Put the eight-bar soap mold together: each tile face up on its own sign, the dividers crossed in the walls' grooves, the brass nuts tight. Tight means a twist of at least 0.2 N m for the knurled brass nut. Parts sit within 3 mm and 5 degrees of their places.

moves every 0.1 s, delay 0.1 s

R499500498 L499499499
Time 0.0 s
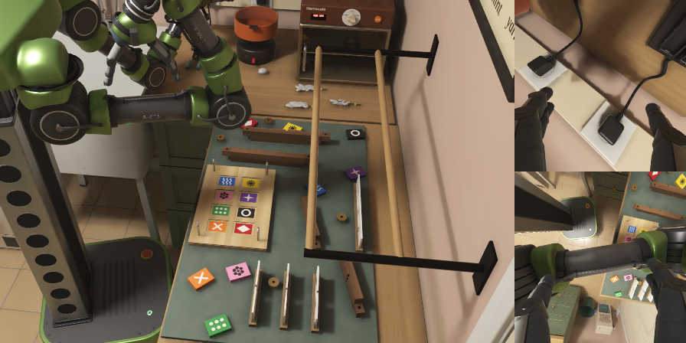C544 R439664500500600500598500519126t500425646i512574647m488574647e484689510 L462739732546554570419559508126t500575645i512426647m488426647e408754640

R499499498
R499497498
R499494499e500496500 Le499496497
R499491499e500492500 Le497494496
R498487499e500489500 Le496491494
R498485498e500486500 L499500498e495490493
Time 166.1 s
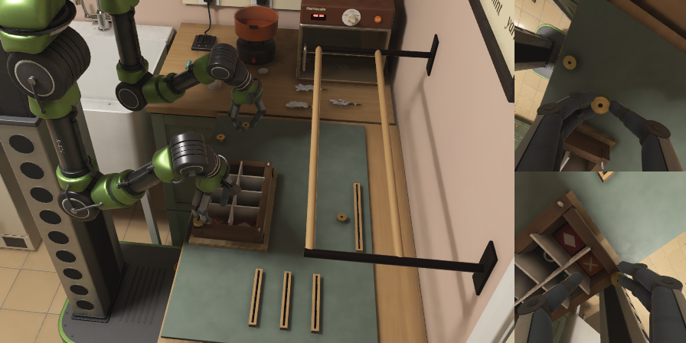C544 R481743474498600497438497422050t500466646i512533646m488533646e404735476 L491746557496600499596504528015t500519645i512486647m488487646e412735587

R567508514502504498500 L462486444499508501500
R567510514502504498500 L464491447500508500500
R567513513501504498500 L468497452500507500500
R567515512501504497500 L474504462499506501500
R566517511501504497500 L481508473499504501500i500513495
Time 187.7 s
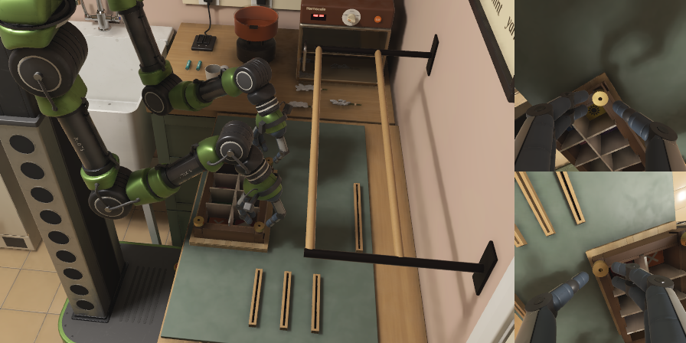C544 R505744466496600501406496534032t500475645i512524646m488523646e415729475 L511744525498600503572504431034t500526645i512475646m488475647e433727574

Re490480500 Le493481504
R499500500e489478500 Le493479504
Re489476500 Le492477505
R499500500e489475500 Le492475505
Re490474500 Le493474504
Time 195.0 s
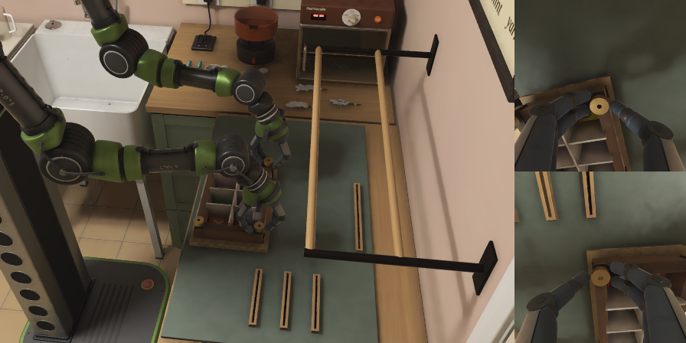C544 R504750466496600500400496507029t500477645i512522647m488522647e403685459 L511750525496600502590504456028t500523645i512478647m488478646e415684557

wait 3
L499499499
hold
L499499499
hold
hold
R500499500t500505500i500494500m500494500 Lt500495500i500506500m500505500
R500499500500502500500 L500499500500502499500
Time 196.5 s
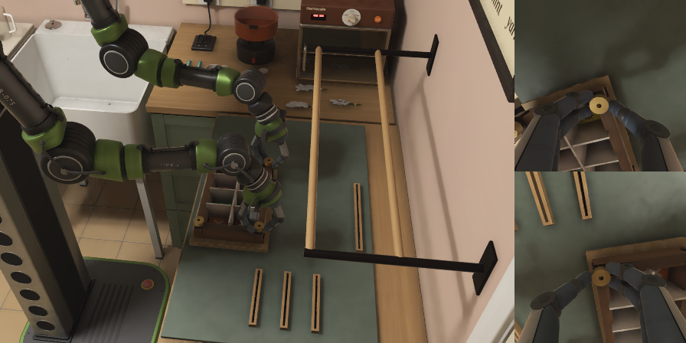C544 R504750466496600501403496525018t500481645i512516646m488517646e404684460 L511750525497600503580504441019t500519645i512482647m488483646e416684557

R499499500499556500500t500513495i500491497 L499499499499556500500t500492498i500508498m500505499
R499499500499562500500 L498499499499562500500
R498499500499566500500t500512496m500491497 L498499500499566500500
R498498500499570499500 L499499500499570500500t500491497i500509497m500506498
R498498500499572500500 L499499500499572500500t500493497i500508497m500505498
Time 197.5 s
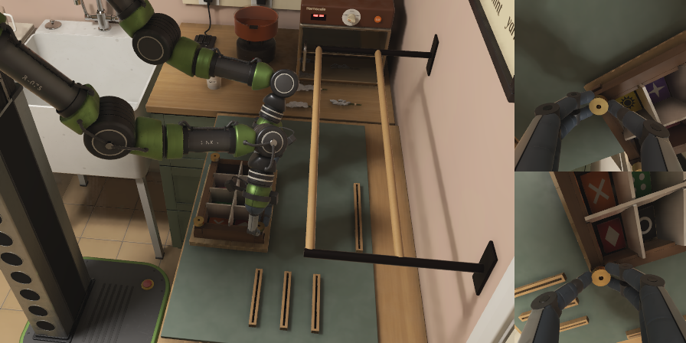C544 R504750466503600503552496586016t500482645i512515646m488516646e430669465 L511750525504600502420504440017t500518645i512484646m488484646e442669552

R499498501500571501500 L500498500501570500500i500509497
R499498501501570501500 L500498500501570500500
R499498501501570500500 L500498500501571500500
R499498501501570500500 L500498500501571500500
R499498501502570500500 L500498499501571500500
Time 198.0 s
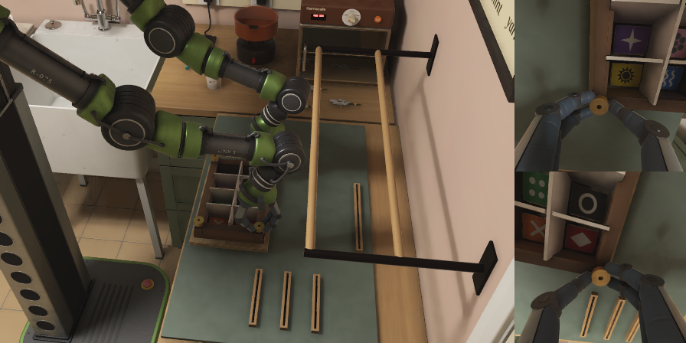C544 R504750466504600499600496504016t500482645i512515646m488516646e438664460 L511750526504600498406504534016t500518645i512484646m488484646e448663545

R499498501502570500500 L500498499501571499500
R500498501502571500500 L500498499501571499500
R500498501502572499500 L500498499501572499500
R500498501502573499500 L500498499501573499500
R500498500502574499500 L500498498501575498500
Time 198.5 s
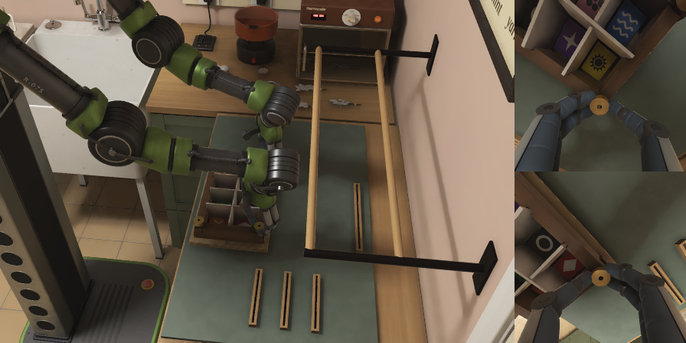C544 R504750466502600495557495418016t500482645i512515646m488516646e427672455 L511750526499600495477505597017t500518645i512484646m488485646e436671544

R500498500501574499500 L500498498501575498500
R500498500501574499500 L500498498501574498500
R500498500501573498500 L499498498500573498500
R500498500501569498500 L499498498500569497500
R500498500501565498500 L499498499500565497500
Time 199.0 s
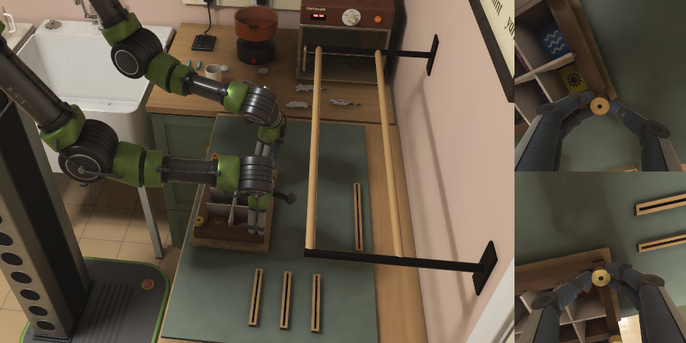C544 R504750466497600495459494409016t500482645i512515646m488516646e411682455 L511750526495600497572506569016t500519645i512485646m488486646e421681550

R500498500501560498500 L499498498500560497500
R500498499500555498500 L499498499500555498500
R500498499500546498500 L500498499499546498500
R500498500500536498500 L500498499499536498500
R499498500500522498500 L500498499499522498500
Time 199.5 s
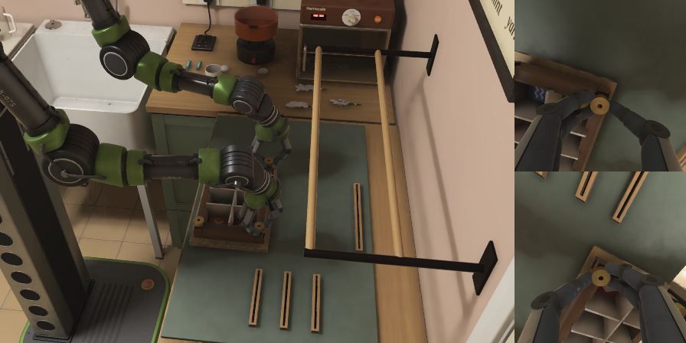C544 R504750466495600499407495465016t500482645i512515646m488516646e404684457 L511750525495600501600505498016t500519645i512484646m488486646e415684555

hold
R499498500500504499500
Lt500492497i500506498m500503498
hold
hold
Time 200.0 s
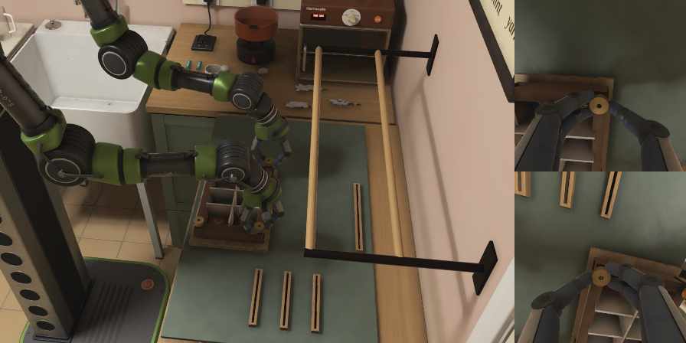C544 R505750466496600499402496478016t500482645i512515646m488516646e403685458 L511750525496600501599504484017t500518645i512483647m488484646e414684555

Rt500506498i500496499m500496499 Lt500496499i500504499m500502500
R499498500500497500500t500499500i500499500m500499500 L499498499500497500500t500501500i500501500m500501500
R499498500500484500500t500498500i500501500m500501500 L498497500500485500500t500502500i500499500m500499500
R499497501500469500500t500497500i500502500m500503500 L498497500500469500500t500503500i500498500m500498500
R499495501500450500500t500497500i500504500m500504500 L498495500500451500500t500503500i500497500m500497500
R499494501500436500500 L499494501500437500500m500497500
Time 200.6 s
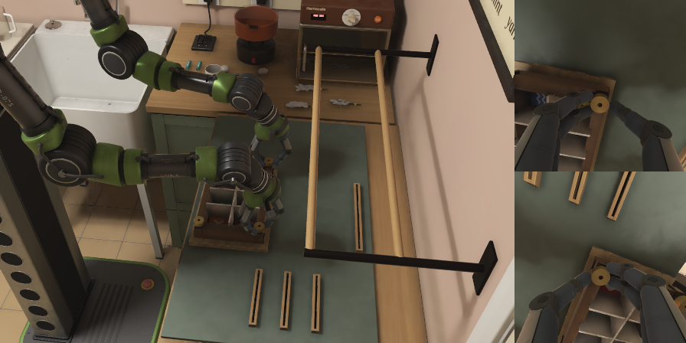C544 R504749466496600498413495452023t500478645i512518647m488519647e405684457 L511749525495600499599505512023t500522645i512481647m488482646e415684554

R499494500500427500500 L500494501501428499500
R500496501501424499500i500502500m500502500 L500496501501423499500
R499497501501423500500i500502500 L500498501501422499500
R499498501502422500500 L500498501501422499500
R499498501501422500500 L499498501501423500500
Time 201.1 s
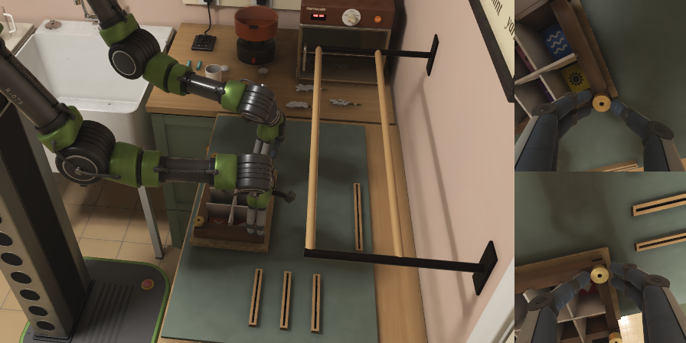C544 R504748466500600495499495400027t500477645i512522647m488522647e418678454 L511748525498600495538505592026t500523645i512479647m488480646e427678547

R498498501501422501500t500499500 L498498501501423500500
R497498501501423501500 L498498502501422501500
R497498501501423501500 L497498501501422501500t500499499
R497499501500423501500 L497498501500422501500
R497500500500423501500 L497498501500423501500t500498499
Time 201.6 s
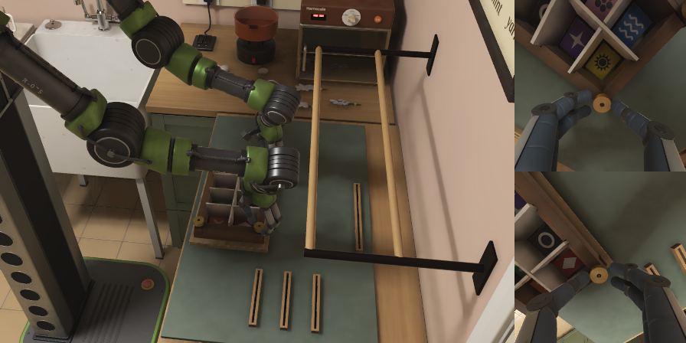C544 R504748466505600498589495454029t500476645i512522647m488522647e434667457 L511749525503600496435505576026t500523645i512479647m488480646e443666543

R497500501500422501500 L498497501500423501500
R498499500500422501500 L498497501500423501500
R498497500499422501500 L498498501500422501500t500499500
R498496500499423501500 L497499501500422501500
R498496500499423500500 L497499500499422501500
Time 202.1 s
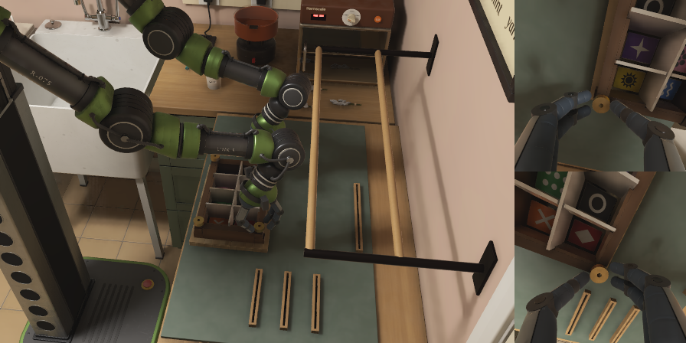C544 R505748466504600503581495558029t500476645i512522647m488522647e434667464 L511748525505600501403505477025t500522644i512479647m488480646e445666550

R498497499499423500500 L497498499499423501500t500500501
R498498499499422500500 L498498499499423500500i500499499m500499500
R498499499498422500500 L498498499499423500500m500498500
R498499499499422500500 L498499499499422500500t500501500
R498499499499423499500 L499499500499422500500t500501500i500499500
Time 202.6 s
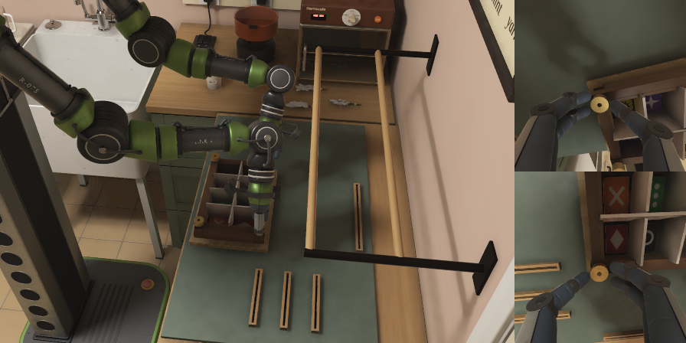C544 R505748466499600505485495599029t500476645i512522647m488522647e418678465 L511748525501600505477505403027t500522645i512478646m488479646e431677556

R499499499499423499500 L499499500499422500500
R499499499499423499500 L499499499499423499500
R500502499500426498500 L499502499499426498500
R500505499500430498500 L500504499499430498500
R501505499500447498500 L501504499499447498500
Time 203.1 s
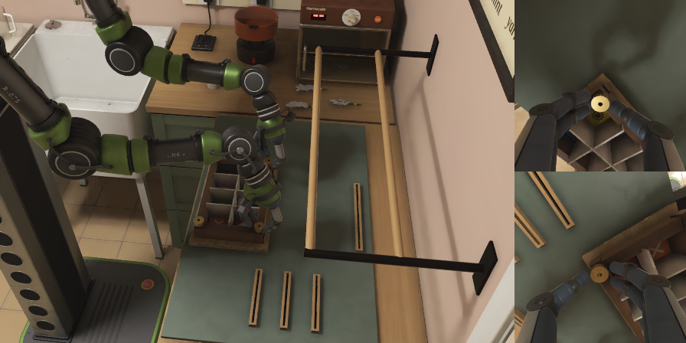C544 R504749466495600502406494534029t500476645i512522647m488522647e405684460 L511749526496600503574505433028t500523645i512478646m488478646e417684557

R501502499500468498500 L501502498499469498500
hold
hold
hold
hold
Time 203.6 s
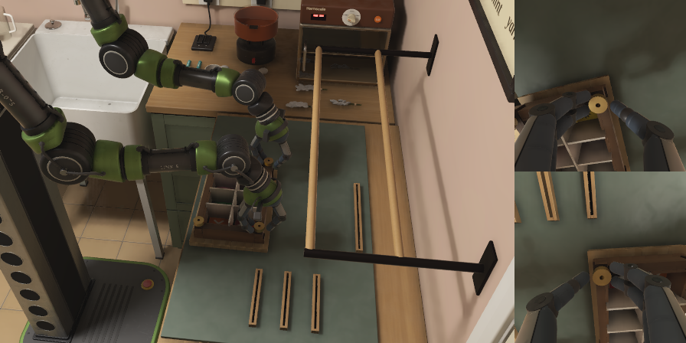C544 R505750466496600500400496507029t500476645i512522647m488522647e403685459 L512750525497600501590503456028t500523645i512478646m488478646e415685557

Rt500505500i500494500m500495500 Lt500496500i500504500m500504500
R499500500500502500500 L499500501500501500500
R499500500500507500500t500505500m500495500 L499500501500506500500t500496500i500504500
R499500500500513500500t500501500m500499500 L499500501500513500500t500496500i500504500m500504500
R499500500500526500500t500505498i500495498m500496498 L499500501500526501500t500498499i500502499m500501500
R499500500500538500500t500510496i500492497m500492497 L499500500500538500500t500495498i500504498m500503499
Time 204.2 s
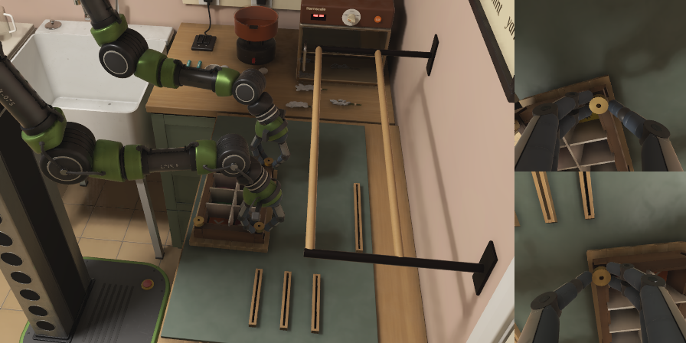C544 R505750466496600501401496516020t500481645i512517647m488518647e404684459 L511750525497600502585504448019t500519645i512481647m488483646e415684557

R499500501500549500500t500512495i500491496m500490496 L499500500500549500500t500493497i500506498m500503499
R499499500500556500500i500492497m500491497 L498499500500555500500t500492497m500504498
R499499500499562500500i500491497m500491497 L498499500500561500500
R499498500499566500500 L498499500499566500500t500492497i500506498m500505498
R499498501499570500500 L499499500499570500500t500491497i500507498
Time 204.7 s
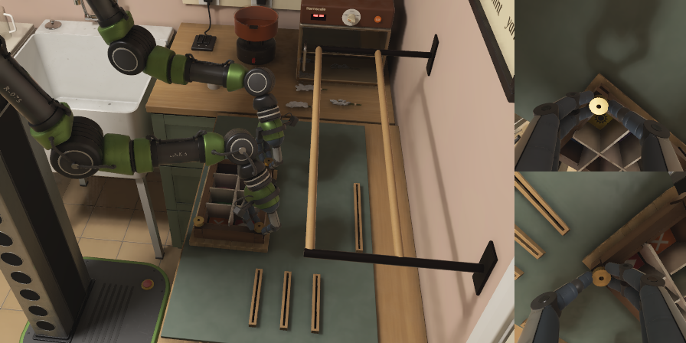C544 R504750465497600504437495578016t500483644i512515646m488516646e411681463 L511750525499600505530505405017t500518644i512483646m488484645e424681557

R499498501499572500500 L499499501499572500500t500490497m500506499
R499498500499573500500 L499498501499573500500t500490496i500508497m500506498
R499498500499573501500 L499498501499574500500
R499498500499573501500 L499499501500573501500
R499498501499573501500 L499498501500572501500
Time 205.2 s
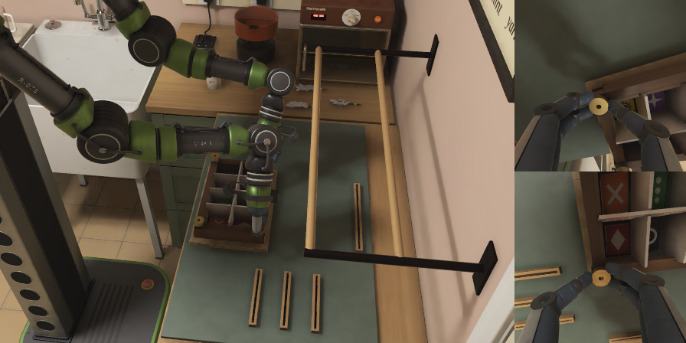C544 R504750466502600505533495594016t500482644i512515646m488516646e427672465 L511750525504600503434505425017t500518644i512483646m488484645e440671554

R499498501500572501500 L499498501501571501500
R499498500500571501500 L499498501501571500500
R499498500501570501500 L500498501501571500500
R499498500501570501500 L500498501501570500500
R499498500501570501500 L500498501501570500500
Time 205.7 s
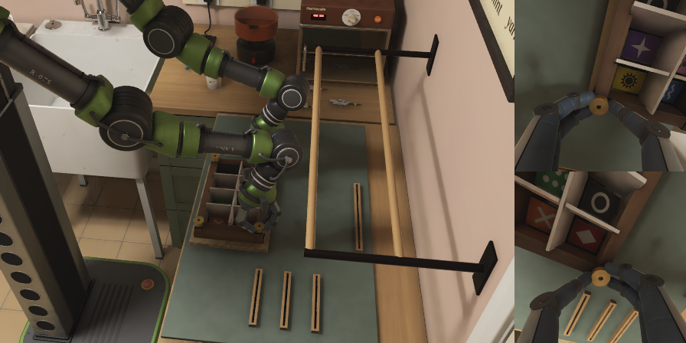C544 R504750466505600500597495523016t500482644i512515646m488515646e438664462 L511750526504600498401505515017t500518644i512484645m488484645e448663546

R500498500501570501500 L500498500501570500500
R500498501501570500500 L500498500501571499500
R499498501502571500500i500493498m500493498 L500498500501572499500
R499498500502572499500 L500498500502573498500
R500498500502573499500 L501498500502574498500i500506498
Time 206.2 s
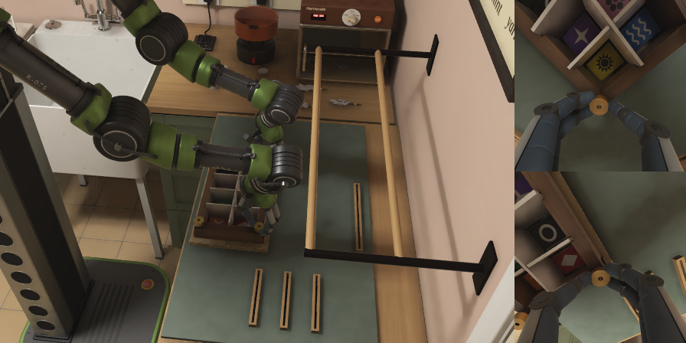C544 R504750466503600496573495431017t500481644i512514646m488516646e431670456 L511750526501600494459505591017t500518644i512484645m488484645e439669544

R500498500501574499500 L500498499501574498500
R500498500501574499500 L500498499501574498500
R500498500502574499500 L500498499501574498500
R500498500502572498500 L500498499501573498500
R500498500501569498500 L500498498501569498500
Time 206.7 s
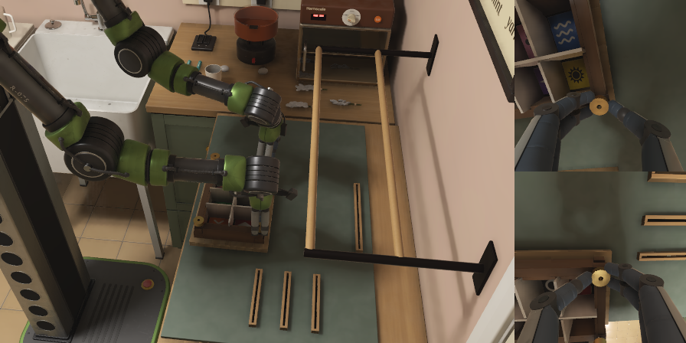C544 R505750466498600495478495403017t500482644i512514646m488516646e414680455 L511750526496600496557506582017t500518644i512484645m488484645e424680549

R500498500501565498500 L500498498500565498500
R500498500501560499500 L499498498499560498500
R500498500501554499500 L499498499499555497500
R499498500500545499500 L499498499499546497500
R499498501500535498500 L499498499499535497500
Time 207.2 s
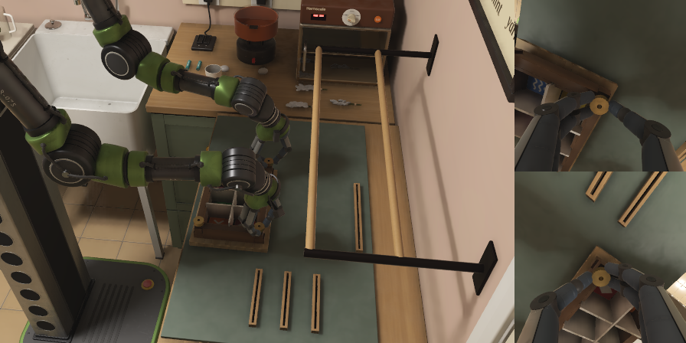C544 R505750466495600498411495454016t500482644i512515646m488516646e405684457 L511750526494600500599506509017t500518644i512484645m488485645e415684554

R499498501500522499500i500492497m500491496 L499498499499522498500
R499498501500511499500
hold
hold
hold
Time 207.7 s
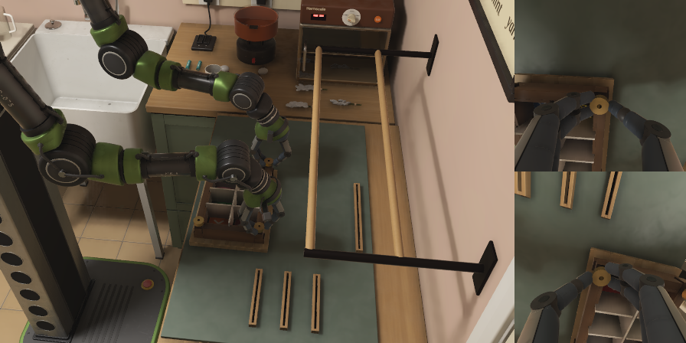C544 R505750466496600499402496478016t500482644i512515646m488516646e403685458 L511750525496600501599504484017t500518644i512484645m488485645e414684556

hold
Rt500505499i500496499m500495499 Lt500494498i500503499m500503499
R499498501500497500500t500499500i500499500m500499500 L499498500500497499500t500501500i500501500m500501500
R499498501500485500500t500499500i500501500m500501500 L499497500500484500500t500502500i500499500m500498500
R499497501500469500500t500497500i500502500m500503500 L499497500500468500500t500502500i500498500m500497500
R499495501500450500500t500497500i500503500 L500495500500450500500m500498500
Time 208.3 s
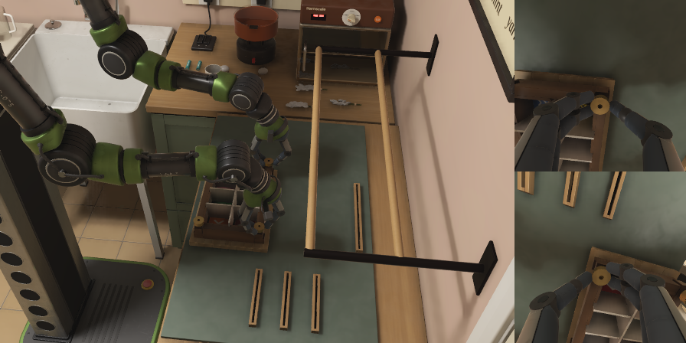C544 R505750466496600498406496465021t500480645i512518647m488518646e404684457 L511750525495600500600505498021t500521645i512483646m488483645e415684555

R499494501500436500500 L500493501500436500500i500498500
R499495500501427500500t500499500i500503500m500502500 L500493501501428499500
R499496501501424500500i500503499m500502500 L500495501501424499500
R499497501501422500500 L500497500501423499500
R499498501501422500500t500499501 L500498501501422499500
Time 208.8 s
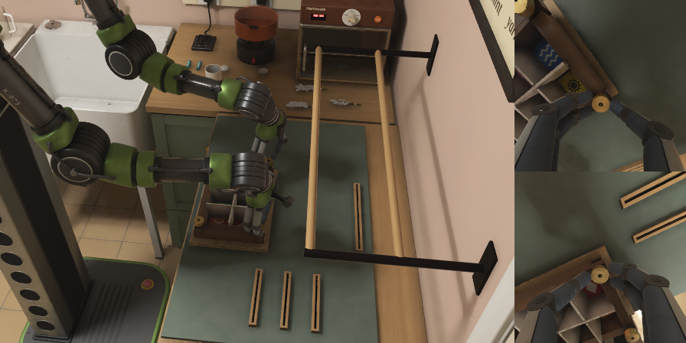C544 R504748466499600495477494403026t500478645i512521646m488521647e415680455 L511749525497600495557505582023t500522645i512481646m488482645e424680548

R499498501502422500500i500501500m500501500 L499498501501422500500
R498498500501423501500 L498498502501422501500
R497498501501423501500 L498498501501423501500t500499499
R497498501500423501500 L497498501501423501500
R497499501500423501500 L497498501501423501500
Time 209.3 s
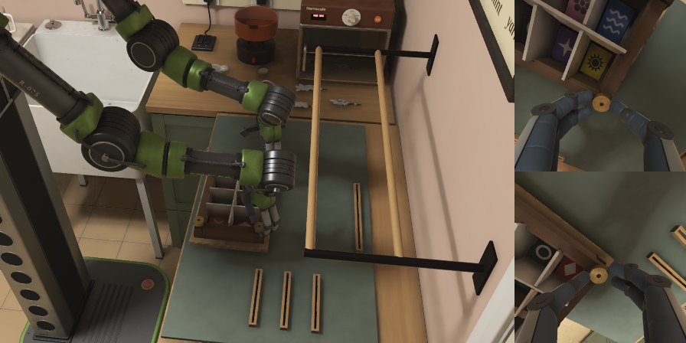C544 R505749466504600497576495436028t500477646i512522646m488522647e432669456 L511749525503600495453505588024t500522644i512481646m488482645e440668543

R497500500500423501500 L497498501501422501500t500498500
R497500500500422501500 L498498501500422501500
R498499500500422501500 L498498501500422501500t500498500
R498497500499422501500 L498498501500423501500
R498496500499422501500 L498498500499423501500
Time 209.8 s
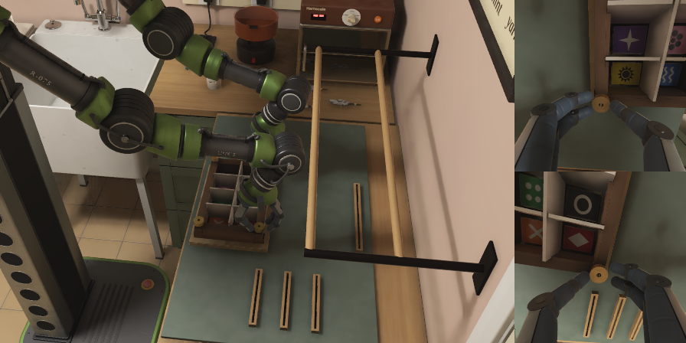C544 R505749466505600502592495539028t500477646i512522646m488522647e436665463 L511749525505600500400505498023t500521644i512481646m488482645e446665548

R498496500499423501500 L498498499499423501500
R498498499499423500500 L498499499499422500500
R498499499499423500500 L498499499499422500500
R498499499499422500500 L498499499499422500500
R498498499498422500500 L498498500499422500500
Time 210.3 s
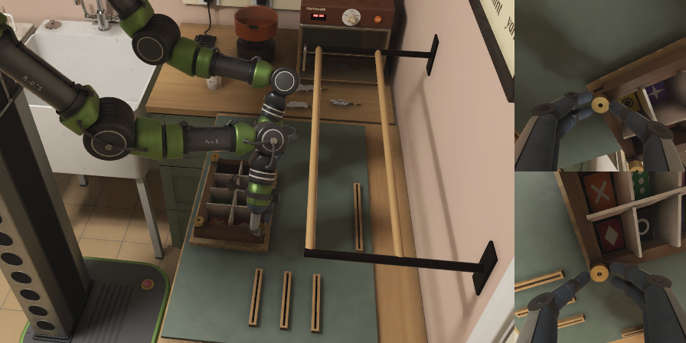C544 R505748466500600506507494600028t500477646i512522646m488522647e422675465 L511748525502600505456505410022t500521644i512481646m488482645e434675555

R499499499499422499500 L498499500499423500500t500501500
R499499499499423499500 L498499500499423500500t500501500
R499499499500423499500 L499500499499423499500
R499502499500426498500 L500502499499426499500
R500504499500430498500 L500504499499430498500
